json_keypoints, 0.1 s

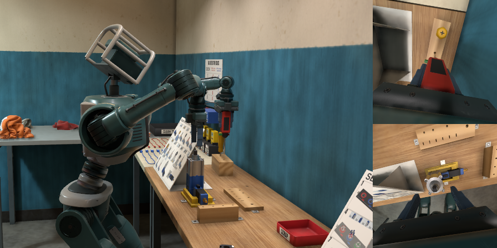R 351 59 231, 0 1 -100, 32 -95 0, 76. L 471 452 245, -1 1 -100, 98 21 -1, 42. Base. Camera 433 -1677 548, -7 99 -14, 100 7 2
{"right": {"points": [350.7, 58.6, 351.0, 335.7, 104.8, 231.2, 366.2, 13.6, 230.8]}, "left": {"points": [472.2, 451.6, 364.8, 501.4, 458.9, 244.6, 441.0, 445.9, 245.0]}, "base": [0.0, 0.0, 0.000]}

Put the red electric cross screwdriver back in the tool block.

{"right": {"points": [350.0, 58.5, 343.5, 335.1, 104.8, 223.7, 365.6, 13.6, 223.3]}, "left": {"points": [472.1, 451.3, 361.4, 496.4, 457.7, 241.2, 445.7, 446.7, 241.6]}, "base": [-0.1, -0.2, 0.000]}
